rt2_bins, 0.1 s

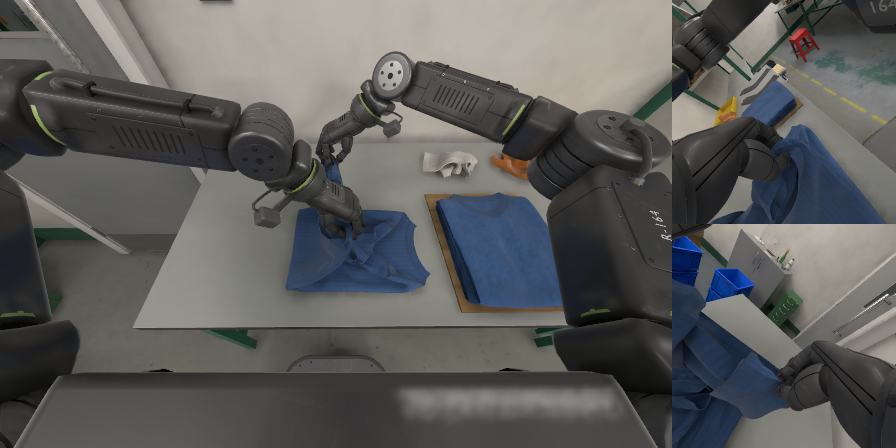R 539 -2 364, 0 6 -100, -1 100 6, 0, tips 11 38 102, 18 47 106, 3 54 105, -10 45 102, -23 45 92. L 345 -7 363, 0 5 -100, 0 100 5, 0, tips 14 -48 98, 17 -61 105, 3 -59 105, -11 -56 102, -24 -57 92. Base. Head 0 54. Camera 127 -5 704, 58 0 -82, 0 -100 0

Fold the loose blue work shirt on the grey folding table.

0 128 128 128 128 128 128 255 128 128 128 128 128 128 128 128 128 128 128 128 128 128 128 128 128 128 128 128 128 255 128 128 128 128 128 128 128 128 128 128 128 128 128 128 128 128 121 128 128 128
